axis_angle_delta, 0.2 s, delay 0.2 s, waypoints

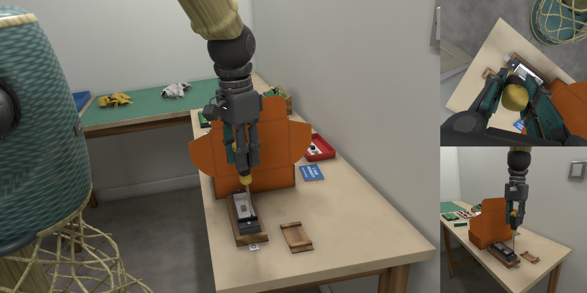R 561 -173 220, 0 1 -100, -33 95 1, 31. Camera 456 -809 549, 9 90 -42, 98 -15 -12

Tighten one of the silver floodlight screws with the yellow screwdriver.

position: 0.1 -0.1 -0.1; rotation: -0.01 -0.02 1.00 48.5; gripper: 2.2
